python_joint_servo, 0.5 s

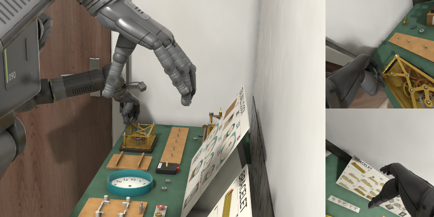R joints 77 69 -37 109 -104 99 -149, 428 -371 434, 0 0 -100, 100 0 0, 96, tips 15 -12 123, 21 106 124, 4 106 125, -13 107 122, -28 104 102. L joints -29 32 40 112 13 -80 54, 215 608 53, 0 0 -100, -29 -96 0, 2, tips 18 -35 106, 18 -60 108, 7 -43 74, -10 -40 65, -21 -39 59. Torso joints 386. Base. Camera 540 -1077 621, -12 95 -28, 99 13 2
right.servo_j([1.340, 1.203, -0.647, 1.904, -1.810, 1.736, -2.595])
right.gripper.move(0.096)
right.move_thumb(0.015, -0.012, 0.123)
right.move_index(0.021, 0.106, 0.124)
right.move_middle(0.004, 0.106, 0.125)
right.move_ring(-0.013, 0.107, 0.122)
right.move_little(-0.028, 0.104, 0.102)
left.servo_j([-0.503, 0.551, 0.691, 1.952, 0.219, -1.395, 0.945])
left.gripper.move(0.002)
left.move_thumb(0.018, -0.035, 0.106)
left.move_index(0.018, -0.060, 0.108)
left.move_middle(0.007, -0.043, 0.074)
left.move_ring(-0.010, -0.040, 0.065)
left.move_little(-0.021, -0.039, 0.059)
torso.move(0.386)
base.move(0.000, 0.000, 0.000)

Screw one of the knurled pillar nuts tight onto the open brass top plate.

right.servo_j([1.341, 1.202, -0.647, 1.903, -1.811, 1.737, -2.595])
left.servo_j([-0.851, 0.734, 0.797, 1.824, 0.910, -0.856, 0.169])
left.gripper.move(0.000)
left.move_thumb(0.020, -0.054, 0.095)
left.move_index(0.022, -0.040, 0.095)
left.move_middle(0.007, -0.043, 0.069)
left.move_ring(-0.010, -0.040, 0.060)
left.move_little(-0.020, -0.040, 0.055)
base.move(0.000, 0.000, 0.001)
